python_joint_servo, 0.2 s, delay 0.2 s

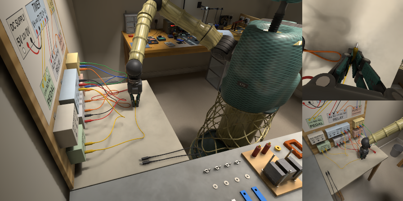R joints 141 52 19 114 -70 -57 164, 649 -412 18, 0 0 -100, -79 61 0, 10. Torso joints 572. Base. Camera 1171 255 676, -56 -57 -61, -73 69 3
arm.servo_j([2.465, 0.911, 0.327, 1.981, -1.230, -0.988, 2.869])
arm.gripper.move(0.010)
torso.move(0.572)
base.move(0.000, 0.000, 0.000)

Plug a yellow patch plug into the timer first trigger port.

arm.servo_j([2.513, 0.923, 0.394, 1.956, -1.179, -1.097, 2.606])
arm.gripper.move(0.000)
